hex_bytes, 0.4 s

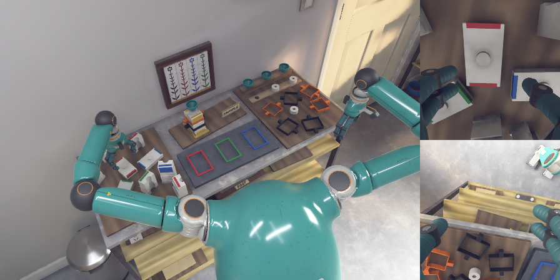R 454 935 807, 0 100 1, -73 1 -68, 99, tips 0 -59 145, 12 57 147, -12 57 147. L -440 1027 773, 0 100 0, 71 0 71, 75, tips 0 47 145, 12 -45 147, -12 -45 147. Base. Camera 1117, -6 77 64, 100 8 0

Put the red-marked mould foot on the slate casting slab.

80080080080080080036C80080080080080080080080080089076D94E8107F47C4674800800800800800800800800800800800800
